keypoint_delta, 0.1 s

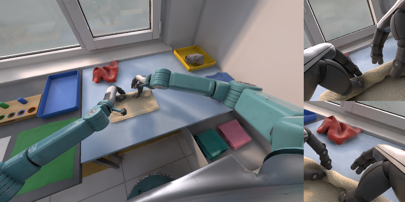R -92 460 394, -45 89 -9, -30 -5 95, 54, tips 15 12 125, 21 81 125, 4 81 125. L -155 464 372, 31 79 53, 28 46 -84, 3, tips 15 -37 124, 21 -55 126, 4 -55 125. Base. Head -20 54. Camera 1204, 0 81 58, 100 0 0

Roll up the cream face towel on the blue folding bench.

R495503517511484460506510467t500500500i500500500m500500500 L506509484487482536490481525t501498500i500504498m500502500
